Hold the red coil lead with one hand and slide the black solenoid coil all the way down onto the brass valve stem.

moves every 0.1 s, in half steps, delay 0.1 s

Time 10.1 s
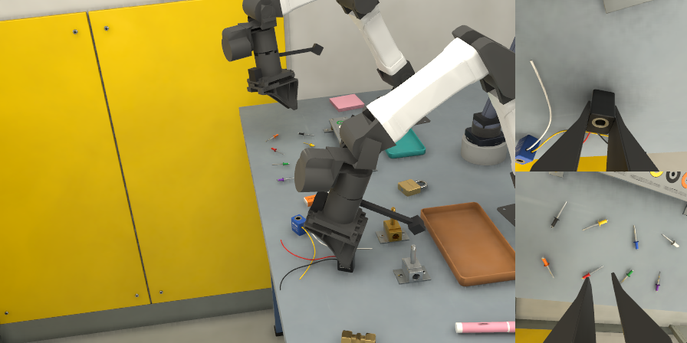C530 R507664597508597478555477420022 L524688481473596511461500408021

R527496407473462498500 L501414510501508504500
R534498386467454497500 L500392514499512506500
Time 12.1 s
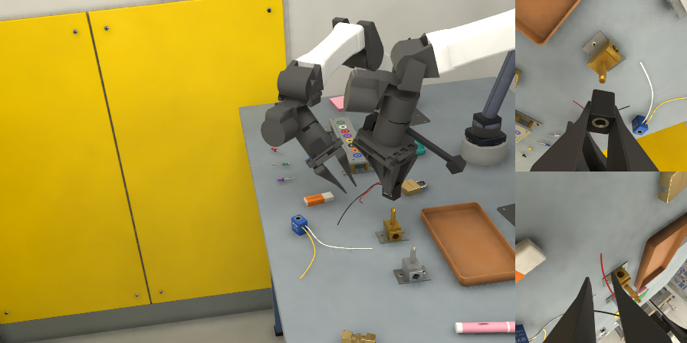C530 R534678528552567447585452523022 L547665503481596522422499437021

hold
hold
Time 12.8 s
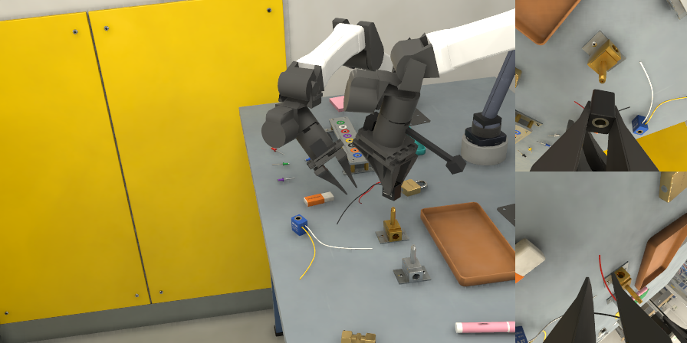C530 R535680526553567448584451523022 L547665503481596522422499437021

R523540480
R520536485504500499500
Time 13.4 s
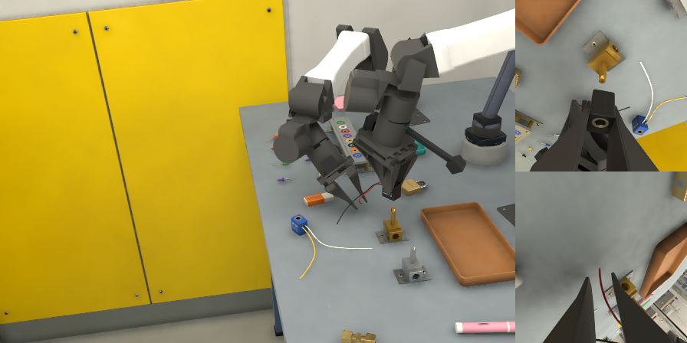C530 R539685522553567448584451522022 L547665503481596522422499437021

R502512502504500499478
hold
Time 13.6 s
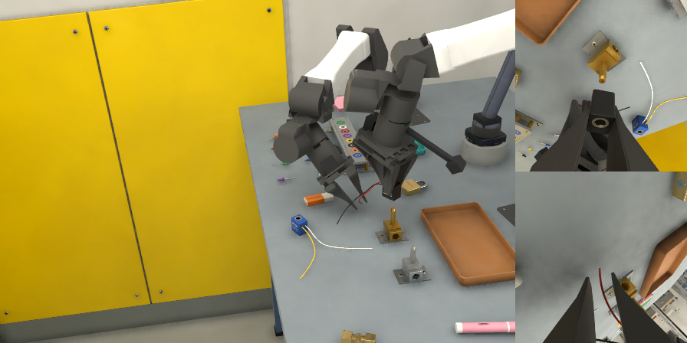C530 R539685522553567448584451522013 L547665503481596522422499437021

hold
hold
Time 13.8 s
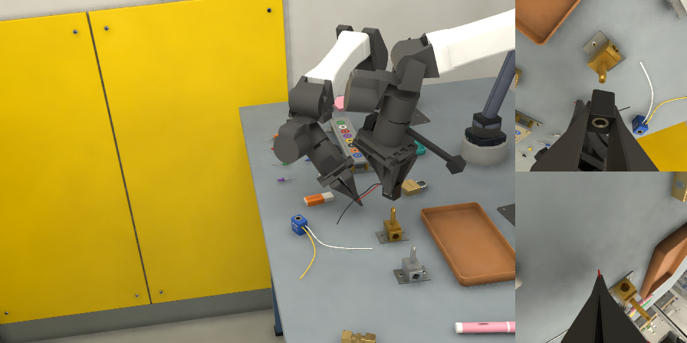C530 R539685522553567448584450522000 L547665503481596522422499437021

L498500502
L498512502500502500500
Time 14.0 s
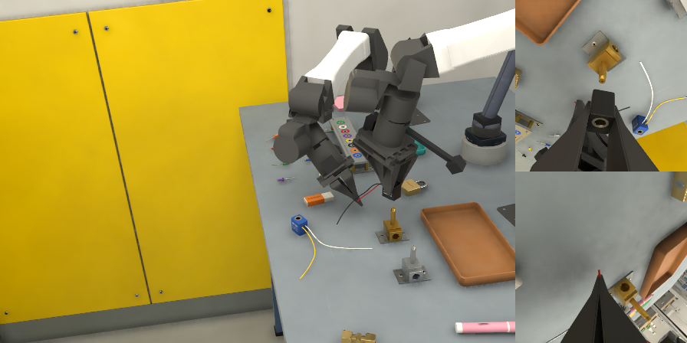C530 R539685522553567448584450522000 L547665503481596522422499437021

L501524504502502498500
L500528502502502498500
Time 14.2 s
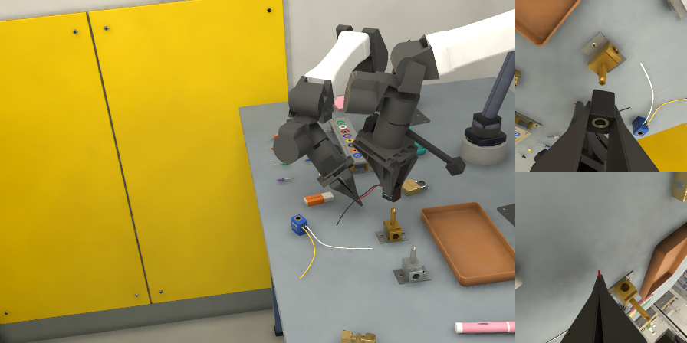C530 R539685522553567448584450522000 L548667503482596522422500437021

L500526502
L498522502500502498500
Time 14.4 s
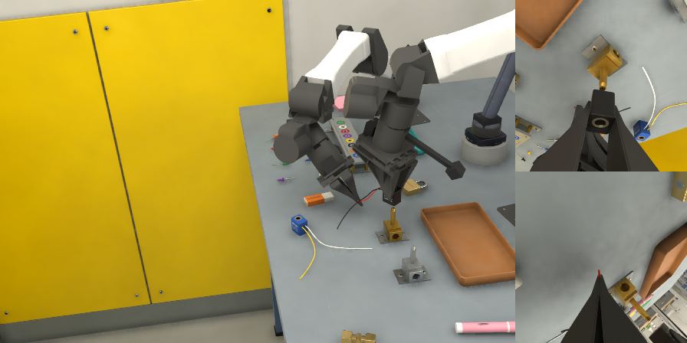C530 R539685522553567448584450522000 L548669503482596522422500437021

L498516502
hold
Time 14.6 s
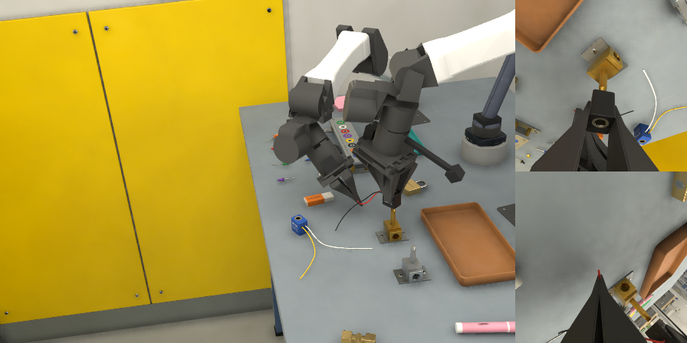C530 R539685522553567448584450522000 L548670503483596522422500438021

L500506500
hold
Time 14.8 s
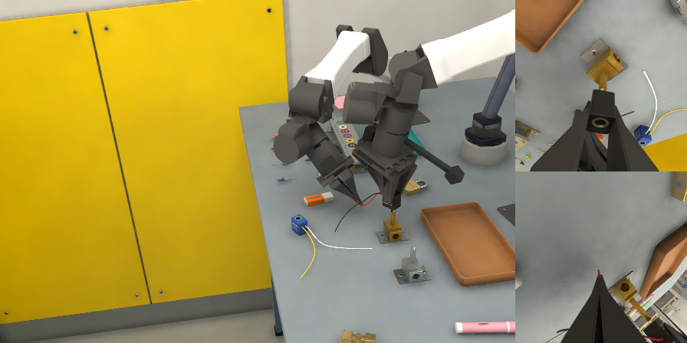C530 R539685522553567448584450522000 L548670503483596522422501438021

hold
R496500501500502500500 L500500498499502504500
R492490503498502498500 L499496496497500507500
R499490504 L499502496497500505500
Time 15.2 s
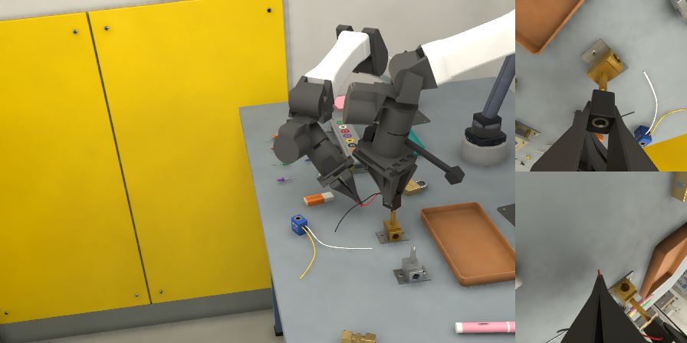C530 R539685522553567448584451521000 L548671503482596522422500438021

R499490506 L498508498498500500500
R499490508 L498510500
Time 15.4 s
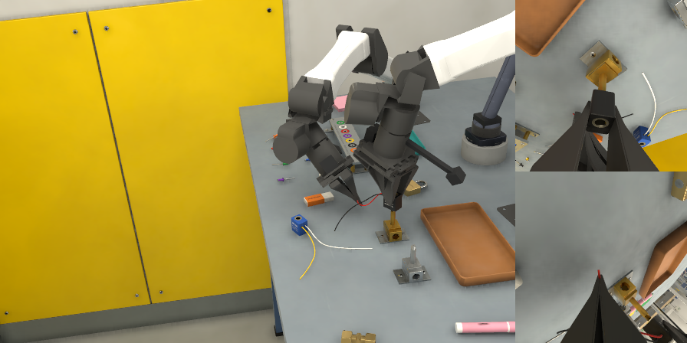C530 R539685523553567448584450521000 L548671502482596521422499437021

R499488508 L498514500500500500508
R501486508 L496522501
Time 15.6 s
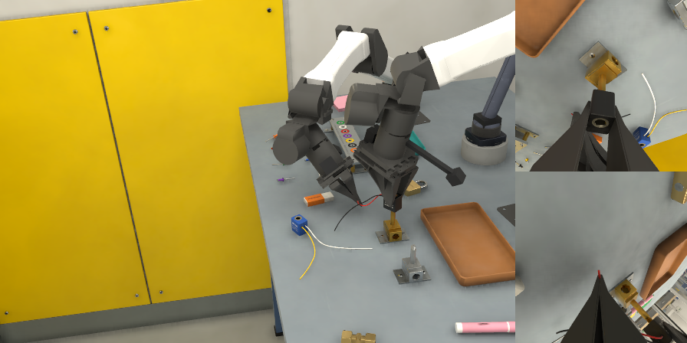C530 R539685524553567448584449520000 L548671502482596521422499437021

R499484506494500501500 L496530501
R499484508 L496542499
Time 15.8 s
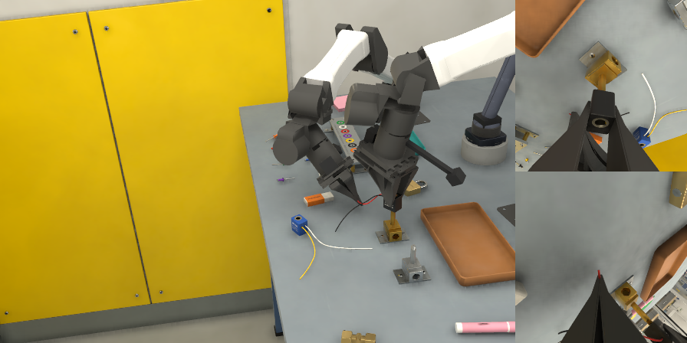C530 R539685525553567449584449520000 L548671502482596521422499437022

R499486508496500499500 L496554501
R501488508 L496568501
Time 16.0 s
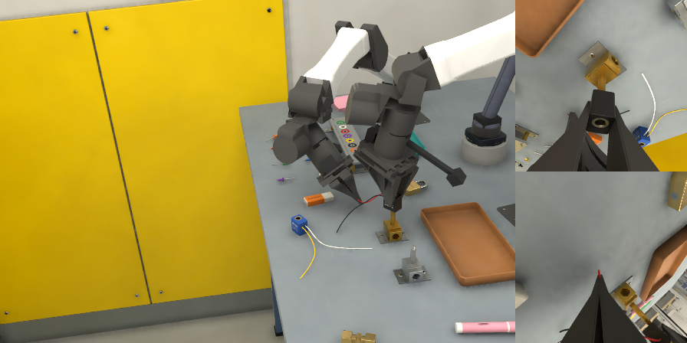C530 R539685526554567448583449520000 L548672502480596521422498437022

R501486506 L498578498
R501488506 L502582498
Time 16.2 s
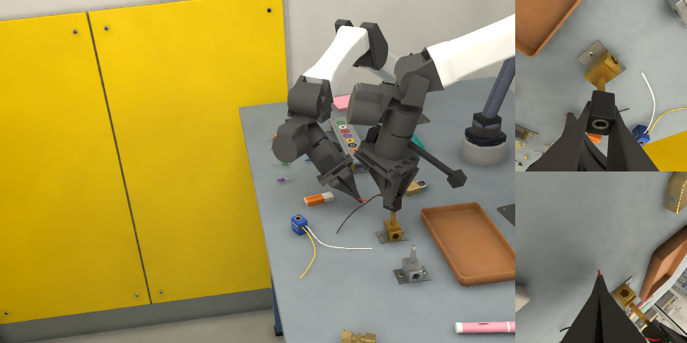C530 R539685526554567448583448520000 L547673502478595522422496437022

L512580496
R498486500496500501500 L523568495
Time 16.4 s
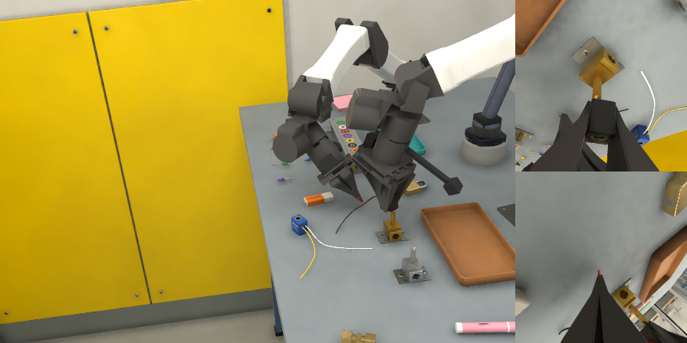C530 R540686527554567449583448520000 L544677503474594524422494437022

hold
hold
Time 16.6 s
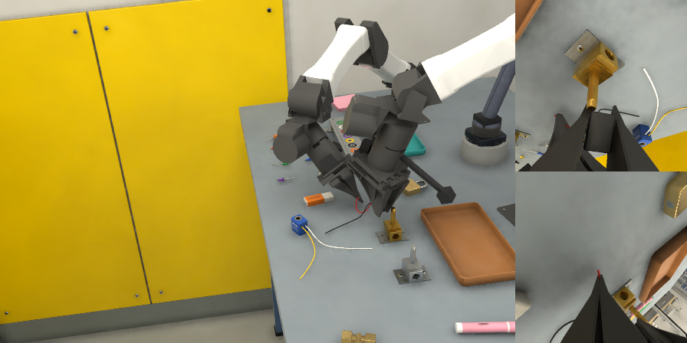C530 R540686527554567449583448520000 L543680504473593524422494438022

hold
hold
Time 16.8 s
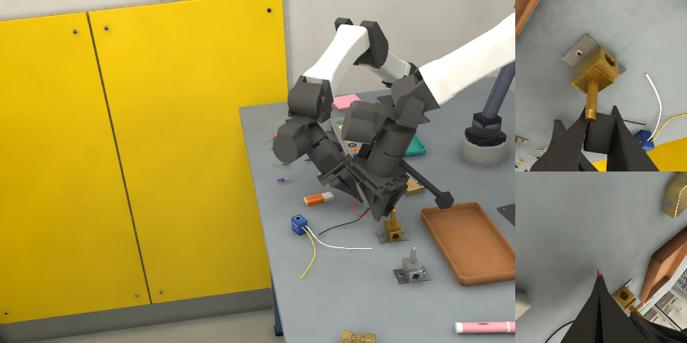C530 R540686527554567449583448520000 L543681504474593524422495438022

hold
R496482511496500499500 L513510506499500492500
R493478523498500498500 L488500528506500501500
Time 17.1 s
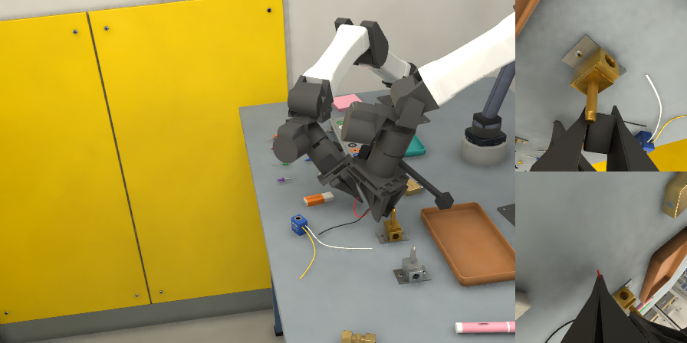C530 R540686527554567449583448520000 L543681505474593525422495438022

R487476536 L482504545513498504500
R482476541 L484508557519498505500
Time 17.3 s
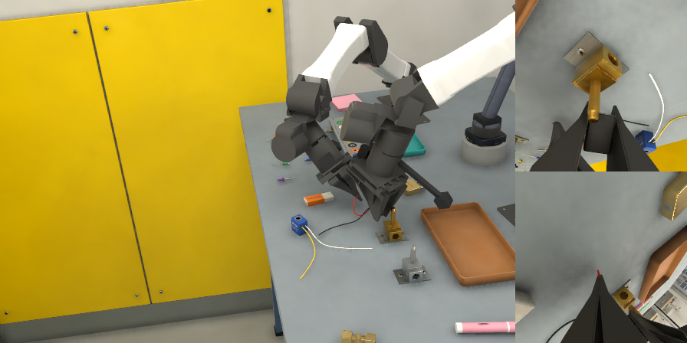C530 R539685530555566449583447519000 L542682508474593527422496438022

R480478545 L488510556524500511500
R480482545 L493518548524500513500
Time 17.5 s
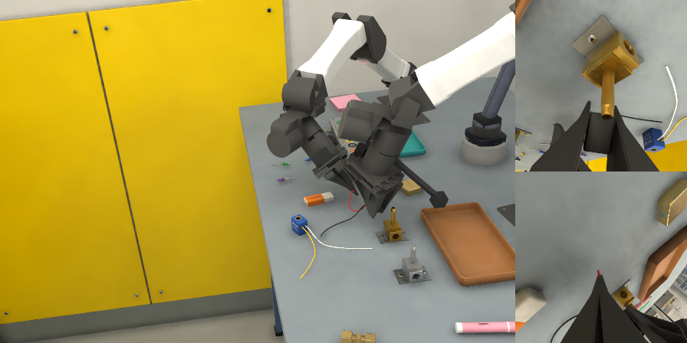C530 R536684534554566449583447519000 L540682513472590533422498437022

R485484539 L501534534519500507500
R490488530 L503542522512500502500
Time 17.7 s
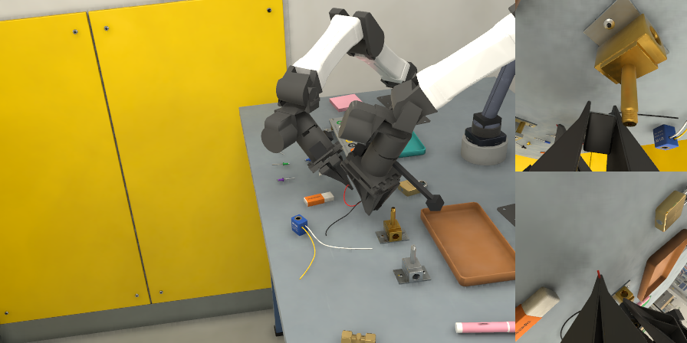C530 R535683539555566449583447519000 L540685517469586539422501437022

R494488517 L499536510508498501500
L498528502
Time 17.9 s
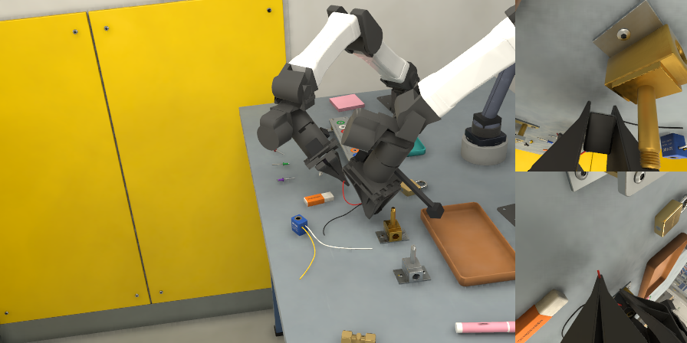C530 R534683541555567449583447519000 L540689518468585542423502437022

R500486500496502501500 L500518500
L500516502502500500511
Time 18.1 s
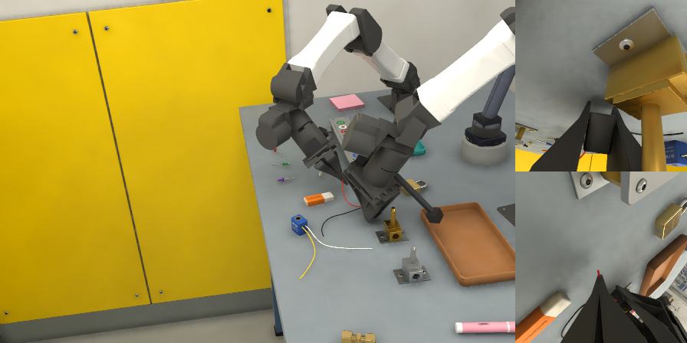C530 R533683541555567449583447519000 L540690518468585542423503436022

R500486500
hold
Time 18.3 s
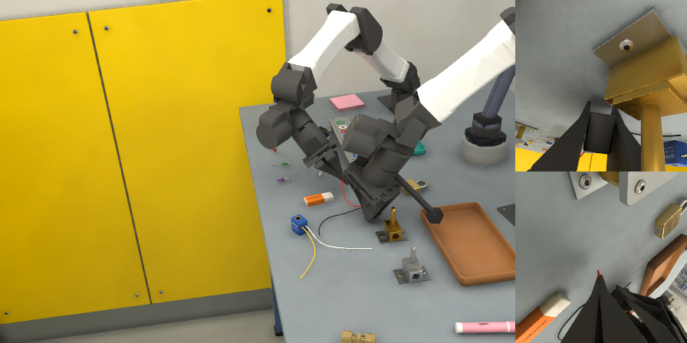C530 R533683542554567449583447519000 L540690519468584543423504436033

L497518496
L497516496496500501507
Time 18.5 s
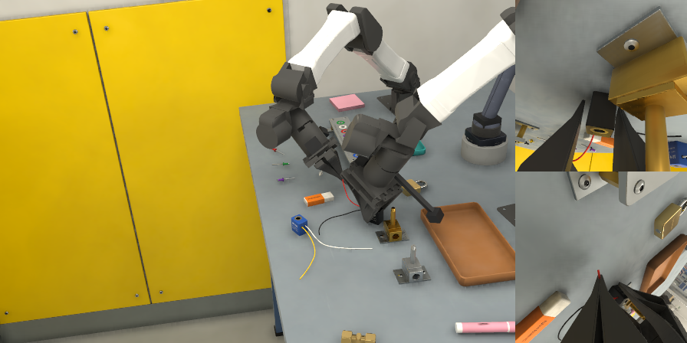C530 R533683542554567449583447519000 L540690518468584543423504436033

L496510499489500496500
L491506491478500491500
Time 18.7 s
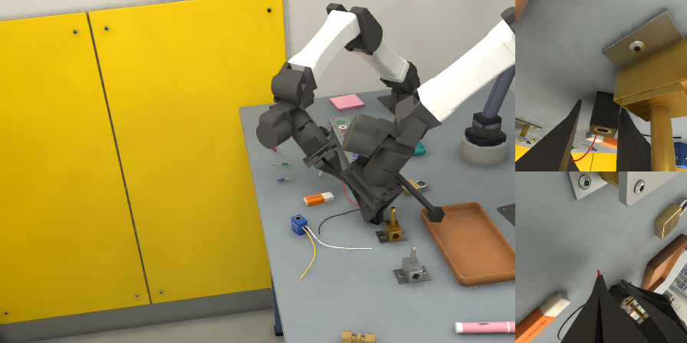C530 R533683542554567449583447519000 L541690519469584544423505436039

L492500489469502484500
L494494485467500483500
